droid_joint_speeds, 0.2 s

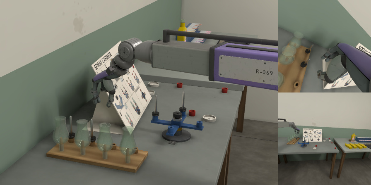R joints 17 87 175 -2 -50 4, 785 -221 170, 0 0 -100, 94 -35 0, 38, tips 15 21 122, 24 74 123, 6 74 122, -9 31 78, -18 32 70. Torso joints 701. Base. Camera 240 1141 720, 27 -90 -33, -95 -30 2

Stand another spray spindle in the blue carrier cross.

[-0.18, -0.13, 0.063, -0.15, 0.12, 0.24, 0.59, 0.000, 0.000, 0.000, 0.000, 0.000, 0.000, 0.000, 0.000, 0.000, 0.000, 0.000, 0.000, 0.000, 0.000, 0.000, 0.000, 0.000, 0.000, 0.00]
